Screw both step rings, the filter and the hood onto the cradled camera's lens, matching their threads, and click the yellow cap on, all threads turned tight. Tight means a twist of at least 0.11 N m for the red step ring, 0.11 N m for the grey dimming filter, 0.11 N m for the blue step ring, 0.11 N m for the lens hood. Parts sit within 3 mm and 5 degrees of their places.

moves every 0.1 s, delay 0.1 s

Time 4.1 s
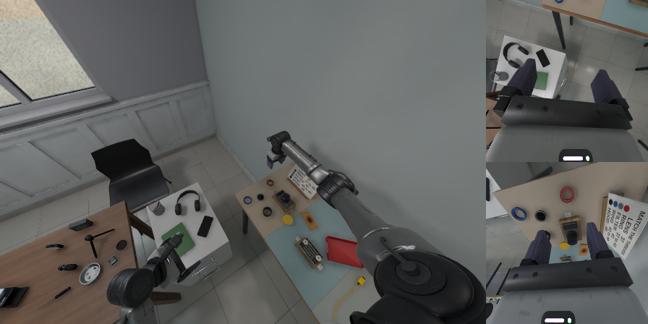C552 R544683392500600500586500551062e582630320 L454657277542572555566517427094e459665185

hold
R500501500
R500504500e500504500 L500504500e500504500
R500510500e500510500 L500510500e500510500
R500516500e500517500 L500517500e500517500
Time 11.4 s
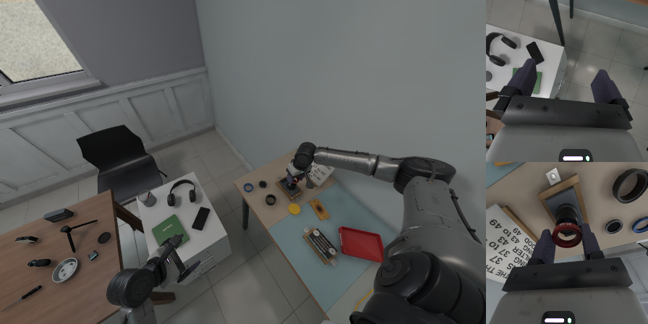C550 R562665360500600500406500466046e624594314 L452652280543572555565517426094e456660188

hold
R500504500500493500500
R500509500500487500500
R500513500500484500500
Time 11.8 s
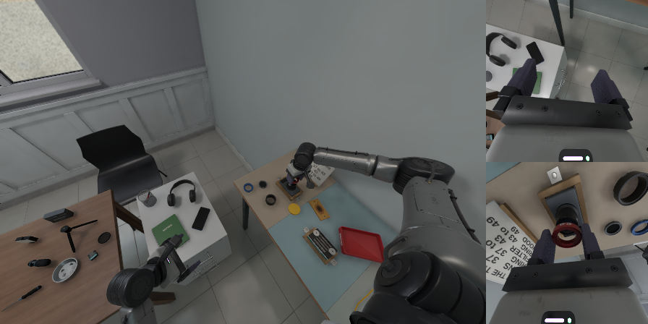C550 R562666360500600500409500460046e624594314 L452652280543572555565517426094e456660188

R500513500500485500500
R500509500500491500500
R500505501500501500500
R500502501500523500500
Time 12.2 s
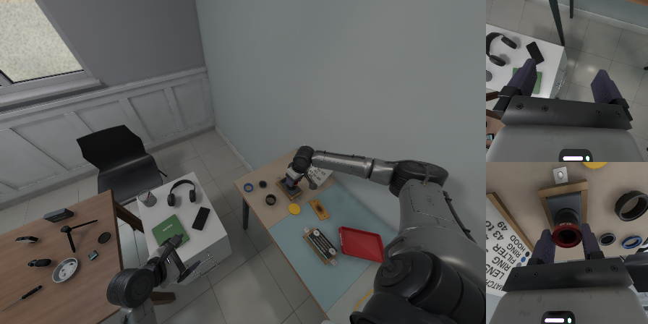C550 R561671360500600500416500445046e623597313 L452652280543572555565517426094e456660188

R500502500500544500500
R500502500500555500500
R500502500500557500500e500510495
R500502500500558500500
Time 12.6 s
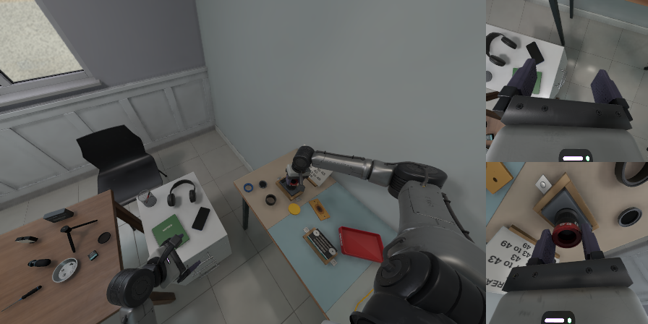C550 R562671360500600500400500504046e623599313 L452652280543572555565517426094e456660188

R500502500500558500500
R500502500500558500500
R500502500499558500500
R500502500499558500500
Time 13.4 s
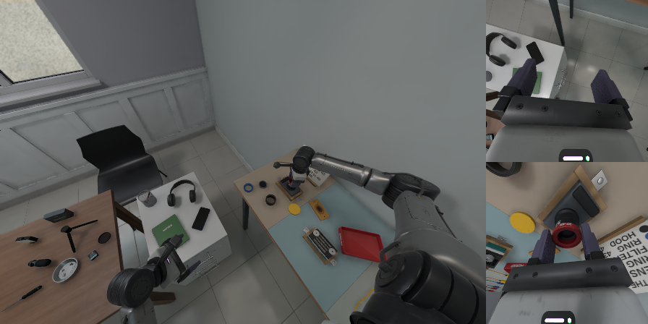C550 R562671360500600500515500599046e622608308 L452653280543572555565517426094e456660188

R500501500500558500500
R500501500500558500500
R500501500500557500500
R500501501500557500500
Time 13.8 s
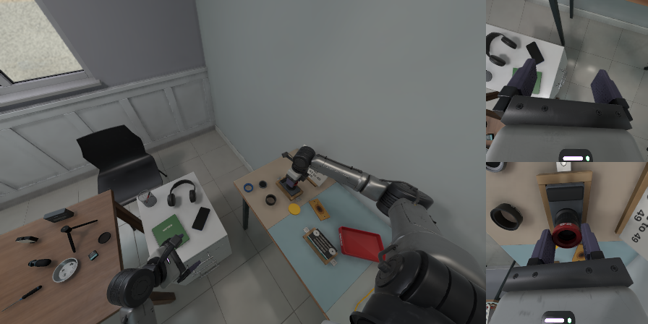C550 R562671360500600500584500555046e621615305 L452652280543572555565517426094e456660188

R500501501500557500500
R500501501500558500500e488526488
R500501500500557500500
R500501500500557500500
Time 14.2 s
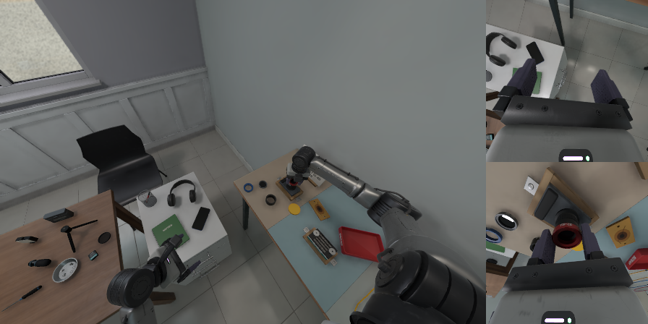C550 R561671360500600500597500474046e617624301 L452652280543572555565517426094e456660188

R500501500500557500500
R500501500500557500500
R501501500500557500500e482522489
R501501500500557500500e488514493
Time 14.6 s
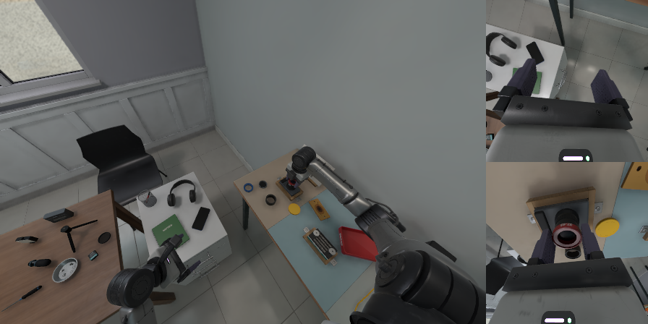C550 R561671360500600500545500411046e610634296 L452652280543572555565517426094e456660188

R500501500500557500500e495505497
R500501501500556500500e491508496
R500501501500553500500
R500501500500534500500
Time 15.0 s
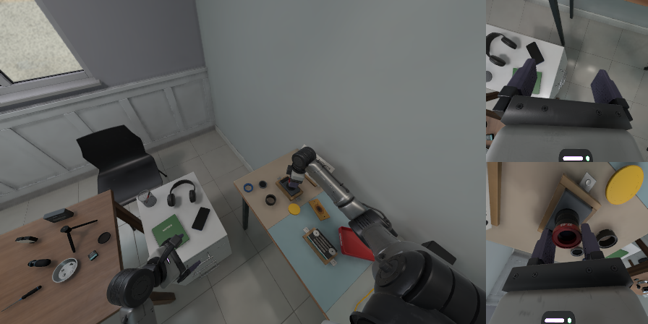C550 R561671360500600500464500407046e606639293 L452652280543572555565517426094e456660188

hold
hold
R501501500500500500497
hold
R501501500500499500506
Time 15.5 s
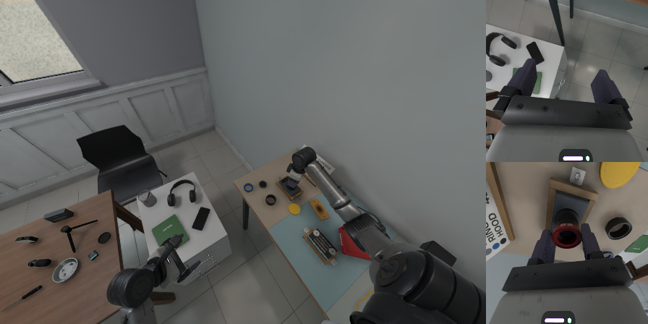C550 R561671360500600500446500416046e602643291 L452652280543572555565517426094e456660188

hold
hold
hold
hold
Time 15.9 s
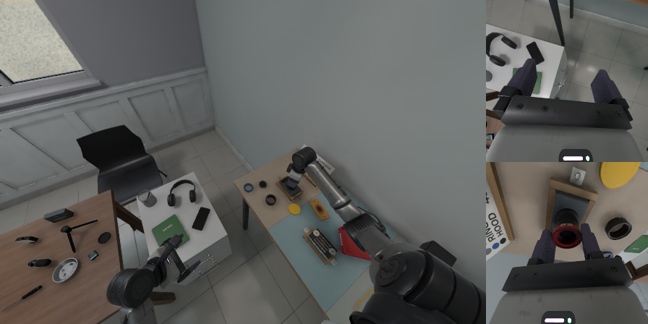C550 R562671360500600500446500416048e602643291 L452652280543572555565517426094e456660188

hold
R499499501500496500500
R499499501501477500500
R500499500501456500500e522480510
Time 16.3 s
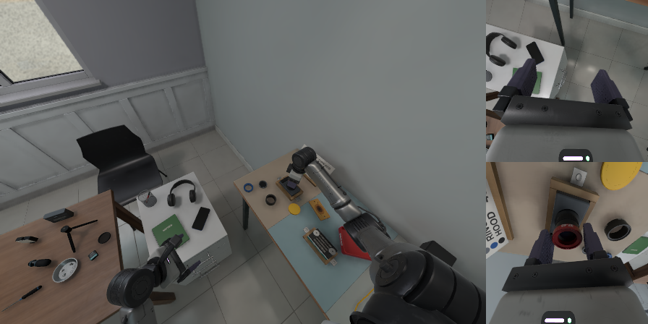C550 R561671360500600500452500412052e602642292 L452652280543572555565517426094e456660188

R501499500500445500500
R501499500500443500500
R500499500500444500500
R500500499500444500500
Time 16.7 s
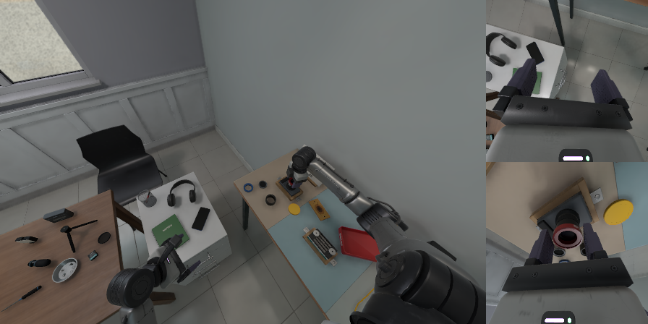C550 R562671360500600500529500404052e611633296 L452652280543572555565517426094e456660188

R500499500500444500500
R500499500500443500500
R500499500500443500500
R500500500500443500500
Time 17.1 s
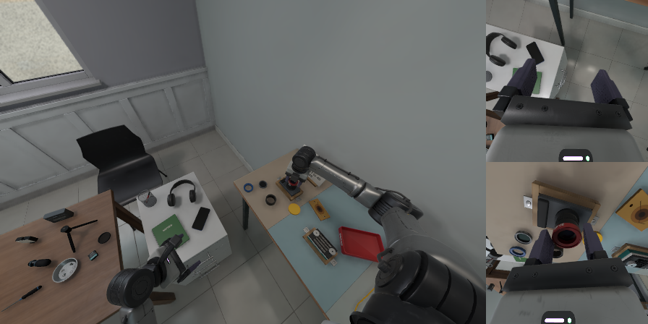C550 R562671360500600500590500457052e618623301 L452652280543572555565517426094e456660188

R500500500500444500500
R500500501500444500500
R500499501500444500500
R500499500500444500500
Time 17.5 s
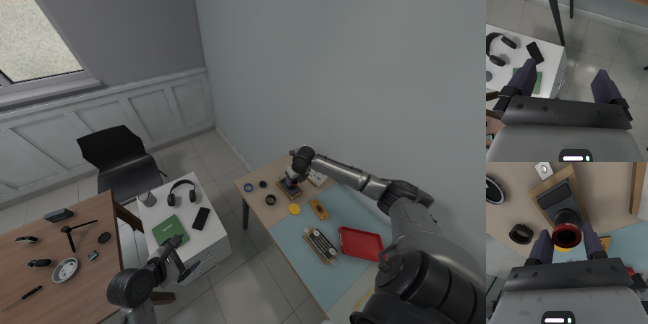C550 R562671360500600500592500538052e621614305 L452652280543572555565517426094e456660188

R500500500500443500500
R500500500500443500500
R500500500500443500500
R499500500500444500500
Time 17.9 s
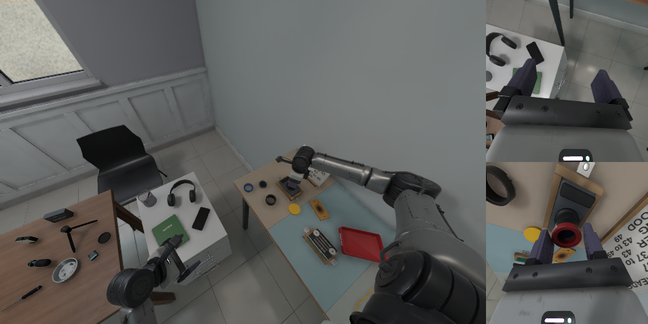C550 R562671360500600500533500594052e623607309 L452652280543572555565517426094e456660188

R500500500500444500500
R500500500500443500500
R500499500500443500500
R500500500500444500500
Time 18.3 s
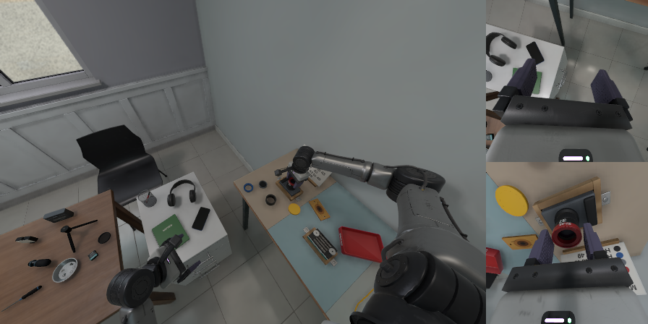C550 R562671360500600500452500588052e623602311 L452652280543572555565517426094e456660188

R500500500500444500500
R500500500500443500500
R500500500500443500500
R500500500500444500500
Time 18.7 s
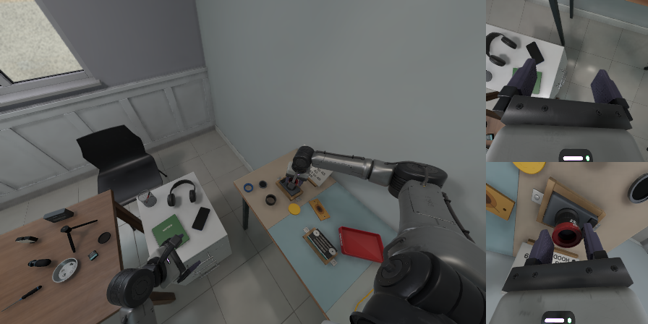C550 R562671360500600500403500523052e623598313 L452652280543572555565517426094e456660188

R500500500500443500500
R500499500500447500500
R500500500500467500500
R500500500500488501500
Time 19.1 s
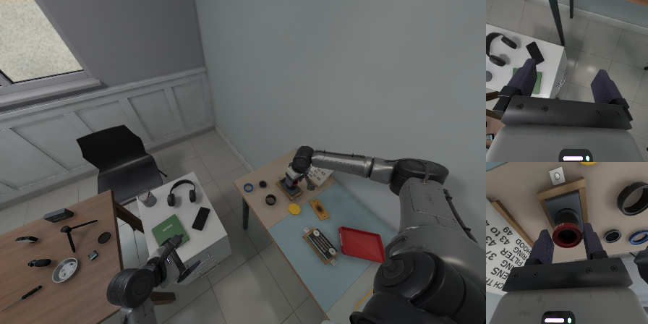C550 R562671360500600500414500448052e622596314 L452652280543572555565517426094e456660188

hold
R500500500500500500497
hold
hold
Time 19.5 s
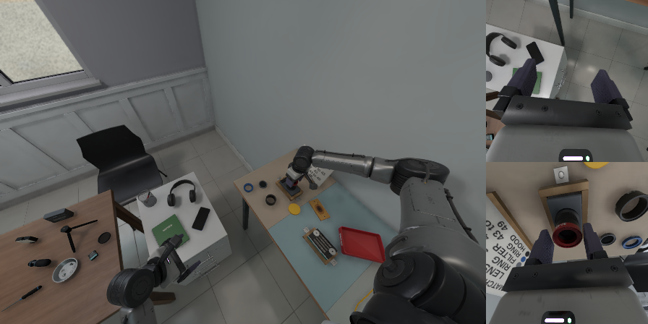C550 R562671360500600500417500444052e623596314 L452652280543572555565517426094e456660188

hold
R500500500500500500497
hold
R500500500500500500497
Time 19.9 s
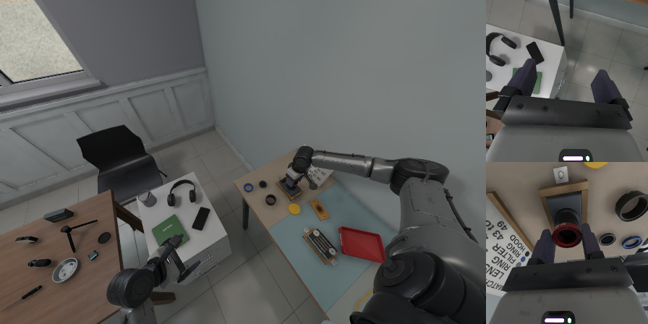C550 R562671360500600500417500444046e623596314 L452652280543572555565517426094e456660188

hold
R500500500500504500500
R500500500500523500500
R500500500500544500500e501508496
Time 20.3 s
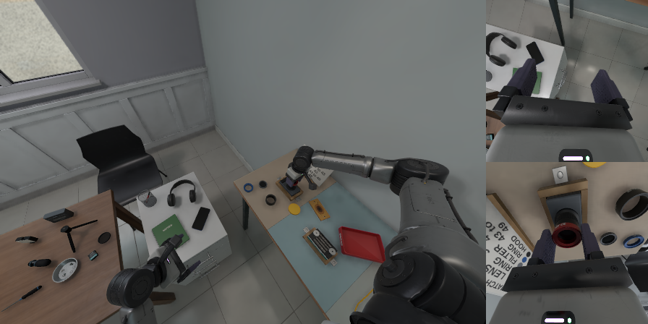C550 R562671360500600500414500450046e622596314 L452652280543572555565517426094e456660188

R500500500500555500500
R500501500500557500500
R500501500500557500500
R500501500500556500500
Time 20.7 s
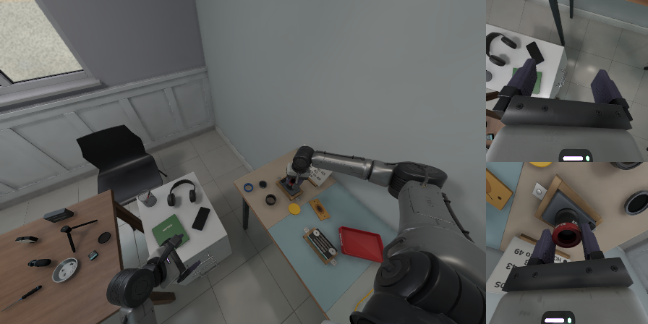C550 R562671360500600500404500526046e623599313 L452652280543572555565517426094e456660188

R500501500500556500500
R500501500500557500500
R500501500500557501500
R500501500500557501500
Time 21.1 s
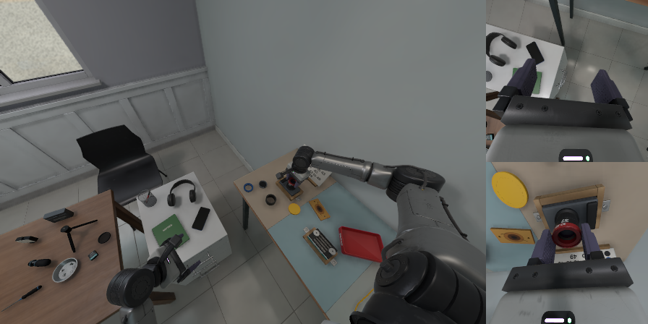C550 R562671360500600500455500589046e623602311 L452652280543572555565517426094e456660188

R500501500500557500500
R500501500500556500500
R500501500500556500500
R500501500499557500500
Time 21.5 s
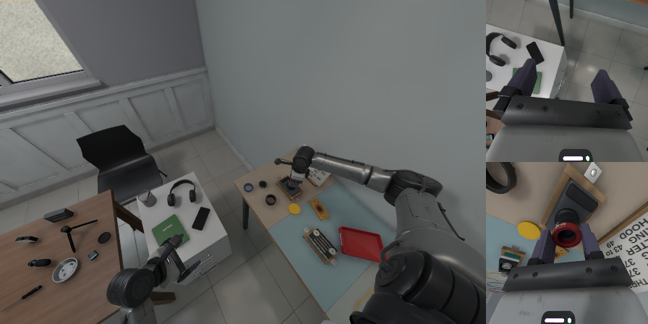C550 R562671360500600500536500593046e623605309 L452652280543572555565517426094e456660188

R500501500499557500500
R500500500500557500500e497518491
R500501500500556500500
R500501500500556500500
